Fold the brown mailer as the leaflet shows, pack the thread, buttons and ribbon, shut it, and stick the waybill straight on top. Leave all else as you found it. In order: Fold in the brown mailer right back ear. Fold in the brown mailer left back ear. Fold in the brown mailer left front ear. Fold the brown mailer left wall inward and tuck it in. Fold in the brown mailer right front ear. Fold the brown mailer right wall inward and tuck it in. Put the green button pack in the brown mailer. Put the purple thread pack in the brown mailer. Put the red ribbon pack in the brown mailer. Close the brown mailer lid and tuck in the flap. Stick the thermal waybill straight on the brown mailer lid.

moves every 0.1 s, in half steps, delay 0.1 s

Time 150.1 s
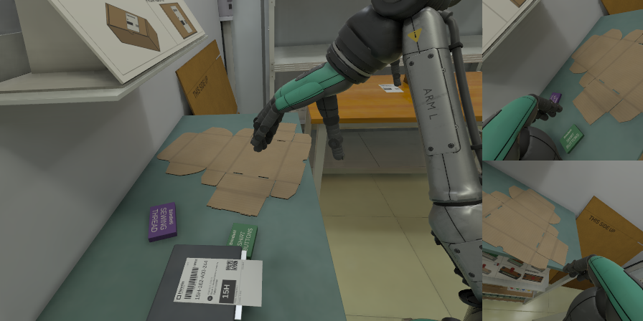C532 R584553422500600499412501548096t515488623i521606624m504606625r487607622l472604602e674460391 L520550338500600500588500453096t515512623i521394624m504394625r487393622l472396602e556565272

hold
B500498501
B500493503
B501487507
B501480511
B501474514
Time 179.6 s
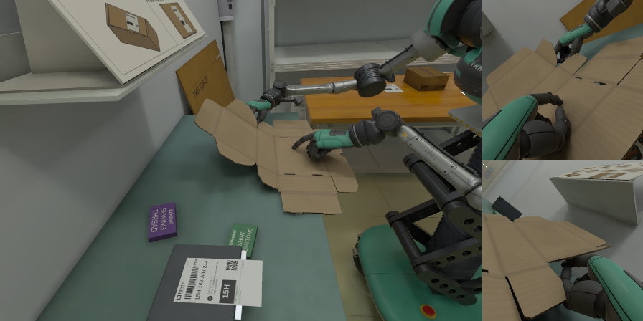C532 R501595443460576448453435440000t533579594i528610622m505540564r490537558l478537554e611572488 L545602407467593516585537463000t533424596i529386619m505460564r490463559l478462555e622587317

R541462502500466492500 Lt499503504i499523507
R543472502507466490500t500499500i502503498 Lt499503503i499525507
R543480502512466487500i501502499
R541488503515466485500i501503498 Lt499503503i499525507
R539496503519470485500 Lt499502503
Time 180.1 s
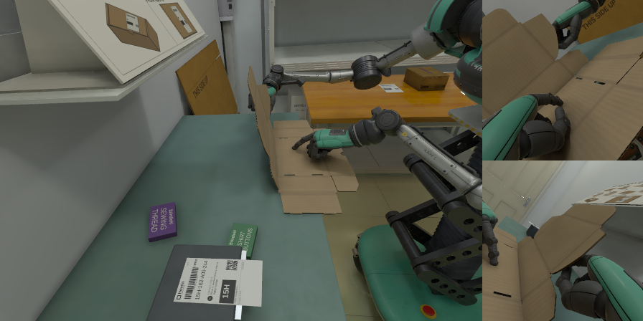C532 R514588444485582445468443424000t533578594i529612621m505540564r490537558l478537554e608565492 L545602407468593516586536463000t533423595i529387620m505460564r490463559l478462555e622587317

R537504502523474484500
R535508500526476483500i501499500 Lt499502503i498527506
R535518500529482486500i501497501e494478515
R537526500532488489500t500500501i501496501
R534528499529492492500i501496501
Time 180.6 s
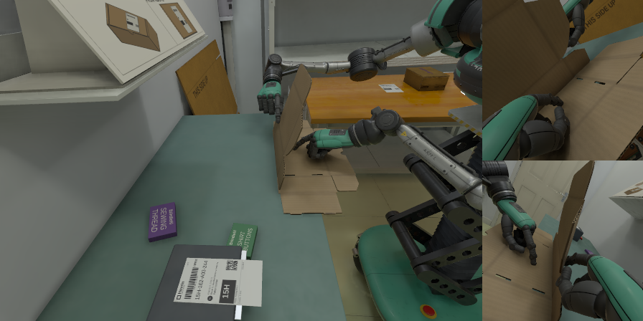C532 R526591445505594466478468408000t533578594i529614619m505540564r490537558l478537554e606559496 L545602407468593516586536463000t533423595i529388621m505460564r490463559l478462555e621587317

R525528499522496496500 Lt499502502
R504512499506502500500i501497501 Li498527506
R483492501493506504500i501496501
R464482502483512510500i500496502 Lt499502502i498528506
R453478503475518514500i500495502
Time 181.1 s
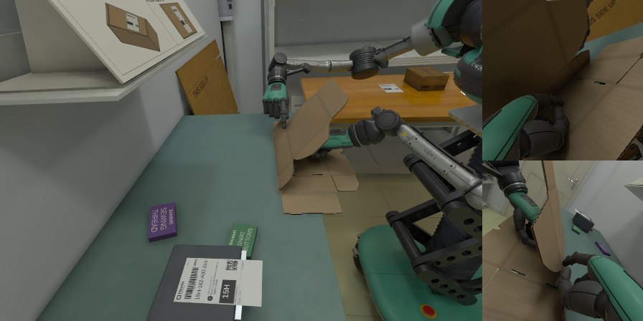C532 R526591445503595468475470408000t532578595i529612620m505540564r490537558l478537554e608560498 L544602407467593516586536463000t533422595i529388621m505460564r490463559l478462555e622587317

R453484503475522516500i500495502 Lt499501502i498528505
R458496502477526516500i500497502 Li498529505
R459506498479528515500i499501500
R454514499483530516500 Li498530506
R453520503487532515500t501500500 Lt500502502
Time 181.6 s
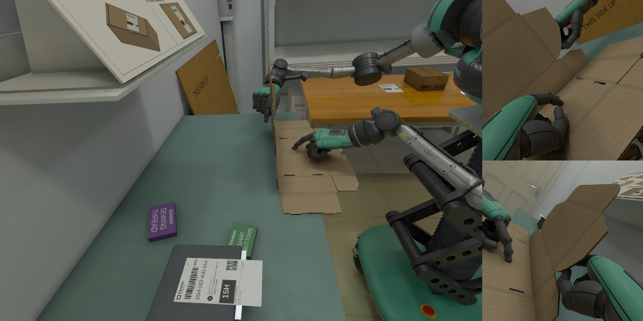C532 R514590444480586452460448424000t532578594i529609622m505540564r490537558l478537554e612566495 L544602407467593516586536463000t532422595i529388620m505460564r490463559l478462555e622587317

R456522514490532514500i500501500 Li497530506
R469518543493524508500e517510507 Li497531506
R484514577499516504500
R494510598502512501500
R499508604502508499500 Li497532506
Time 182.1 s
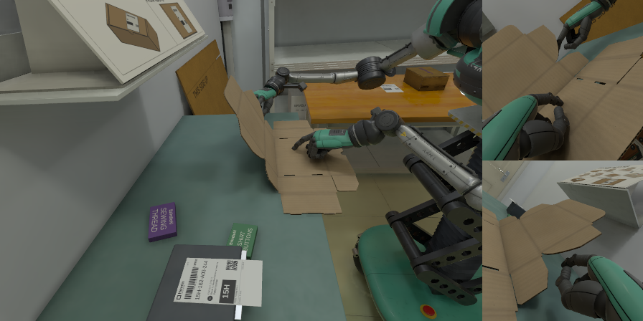C532 R507594459465582454450443435000t533578594i529610621m505540564r490537558l478537554e616568498 L544602407467593516585536463000t532422595i529389620m505460564r490463559l478462555e621588317

R500506587502506499500
R500504565
R499504533501502498500 Lt501501502
R497502512
hold
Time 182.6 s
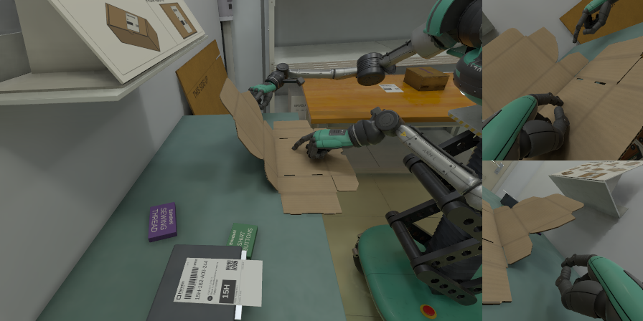C532 R508594473465583456447444436000t533578594i529610622m505540564r490537558l478537554e616566500 L544602407467593516585536463000t533422595i529389620m505460564r490463559l478462555e621588317

L503538497i496531506
Lt500502501
hold
hold
R496504501
Li497530507
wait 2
R515502490498502501500 L501534496
